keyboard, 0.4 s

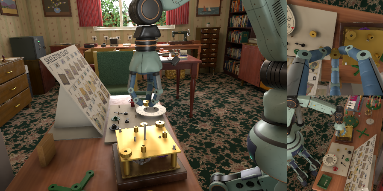R 4 217 568, 0 100 -1, -27 -1 -96, 19, tips 0 -18 146, 15 8 146, -15 9 146. Base. Camera 360, -1 33 94, 100 2 0

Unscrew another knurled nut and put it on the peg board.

> a10 f52 w24 e46 x15
